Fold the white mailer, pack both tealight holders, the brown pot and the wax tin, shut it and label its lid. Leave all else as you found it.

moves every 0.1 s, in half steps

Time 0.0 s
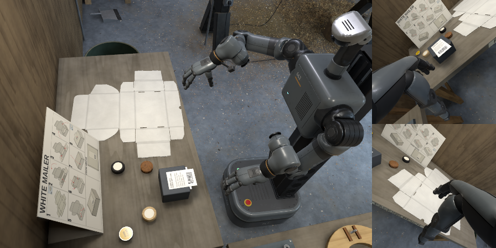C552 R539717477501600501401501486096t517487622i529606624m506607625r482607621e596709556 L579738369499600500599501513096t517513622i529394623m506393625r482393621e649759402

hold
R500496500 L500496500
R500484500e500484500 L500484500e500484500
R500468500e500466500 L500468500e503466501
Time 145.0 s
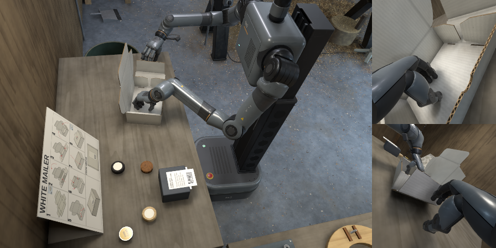C552 R482756556478588458459452422055t517511624i527582625m506582625r484583621e586709607 L479769484500600501586500449033t517476623i526425624m506427624r485424621e577727428

Lt501509501
Lt501510501
Lt501510502m500496501
R497504488498500501500 Lt501510501
R495504465495500503500 Lt501511501m500495501
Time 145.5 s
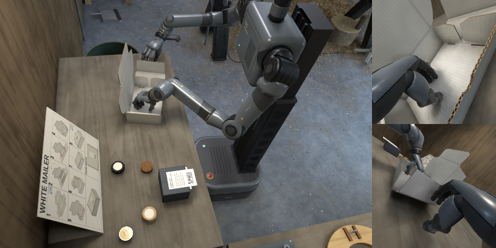C552 R482756555477587457459451423055t517511624i527582625m506582625r484583621e586710607 L479769484500600500586500449035t517478623i526426624m506426624r485424621e577727428

R496504447492500502500 Lt501512501
R496504439490500503500
R496504439491500505500 Lt500511501i500503500
R497500441493500504500 Lm500496501
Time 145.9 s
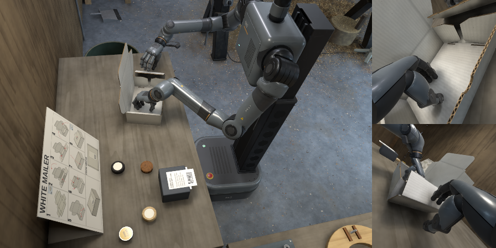C552 R482756542474583451461445426055t517511624i527582625m506582625r484583621e585714602 L479769484500600500586500449039t518481623i526426624m506425624r485424621e577727428

R496496439493496504500i500501500
R493494441493490504500 Lt499509501
R487492444494480501500 Lt499509501
R482492448496472500500 Li500503500
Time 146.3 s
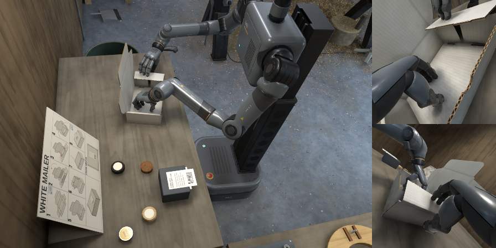C552 R480754530478580444470440426055t517511624i527583625m506582625r484583621e580717598 L479769484500600500586500449041t518483624i526426625m506424624r485424621e577727428

R481492453498470501500 Li500502500
R484496463498472501500 Lt498507500m500498501
R485498467500474500500
R486500469500474500500 Lt498506500
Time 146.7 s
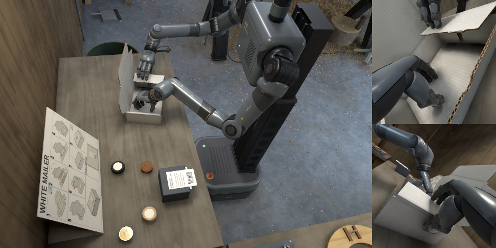C552 R478753522489580441487440421057t517509624i527583625m506583625r484583621e568717593 L479769484500600500586500449043t517484624i526426625m506424624r485424621e577727428

R486502473500480500500t499502500 Lt498505500i500501500m500499501
Lt498504500
Rt499503499 Lt498503500
R498502497t499504500i500498500m500499500r500496500 Lt498502500i500500501
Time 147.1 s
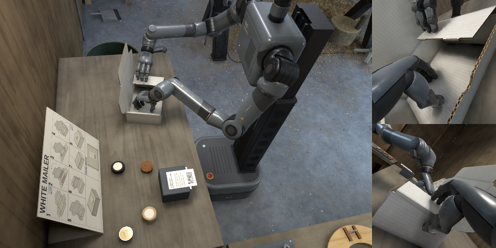C552 R477753520493580440492440421057t517508623i527583625m506583625r484583621e562716590 L479769484500600500586500449043t517485624i526426625m506424625r485424621e577727428

R496502498499500498500t500508500i500496500m500498500r501494500 Lt498501500
R496502498 Lm500500501
Ri500497500m500497500r500496500 Lt498500500i500499500
R497502495500500500500
